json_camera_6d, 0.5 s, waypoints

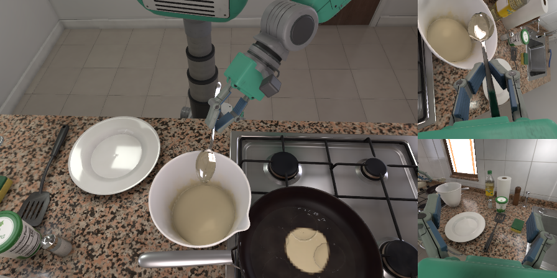R -560 -350 644, 37 79 -48, -89 45 5, 116. L 12 -30 527, -58 77 26, -72 -33 -61, 8. Base. Camera 686, -6 -57 -82
{"right": {"position": [-0.560, -0.350, 0.644], "rotation": [-0.257, -0.414, -0.873, -0.891, 0.452, 0.048], "gripper": 0.116}, "left": {"position": [0.012, -0.030, 0.527], "rotation": [0.385, 0.537, -0.751, -0.721, -0.333, -0.608], "gripper": 0.008}, "base": [0.000, 0.000, 0.000]}

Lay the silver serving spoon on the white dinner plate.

{"right": {"position": [-0.562, -0.350, 0.645], "rotation": [-0.258, -0.414, -0.873, -0.890, 0.453, 0.048], "gripper": 0.116}, "left": {"position": [-0.074, -0.048, 0.577], "rotation": [0.086, 0.406, -0.910, -0.848, -0.449, -0.281], "gripper": 0.000}, "base": [0.000, 0.000, 0.000]}
